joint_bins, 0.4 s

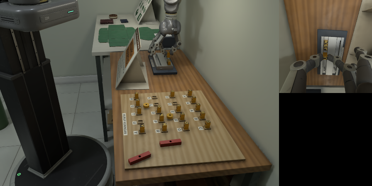R joints -70 64 -30 83 26 51 160, 456 487 922, 0 0 -100, -85 -53 0, 9, tips 0 -19 176, 30 98 176, 0 14 178, -30 98 175. Torso joints 934. Base. Camera 842 -622 1372, -38 76 -53, 89 45 0

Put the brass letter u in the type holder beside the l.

131 137 129 119 126 134 128 0 128 128 128 128 128 128 128 128 128 128 128 128 128 128 128 128
